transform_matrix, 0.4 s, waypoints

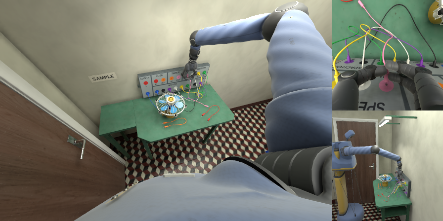R 933 -412 203, 8 1 -100, -5 100 0, 0, tips 0 -13 160, 15 4 160, -15 12 161. Base. Head -12 53. Camera 132 -24 854, 59 -13 -80, -22 -98 0
matrix: -0.996 -0.054 0.076 0.933 -0.054 0.999 0.006 -0.412 -0.076 0.002 -0.997 0.203; gripper: 0.000; thumb: 0.000 -0.013 0.160; index: 0.015 0.004 0.160; middle: -0.015 0.012 0.161
base: 0.000 0.000 0.000
head: -0.218 0.918

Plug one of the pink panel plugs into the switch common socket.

matrix: -0.996 -0.055 0.077 0.942 -0.054 0.998 0.006 -0.410 -0.077 0.002 -0.997 0.202; thumb: 0.000 -0.006 0.155; index: 0.015 0.000 0.158; middle: -0.015 0.004 0.157
